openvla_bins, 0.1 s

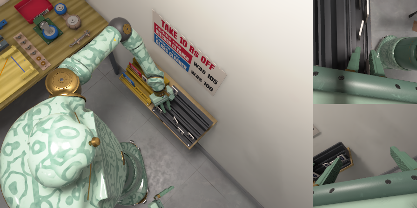R 92 413 1078, 80 -41 44, 49 87 -9, 110. L 52 25 1308, 26 68 68, -86 49 -15, 21. Base. Camera 1373, 0 -30 -95

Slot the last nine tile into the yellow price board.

128 128 128 128 128 128 255 138 137 127 131 127 131 48 128 128 128
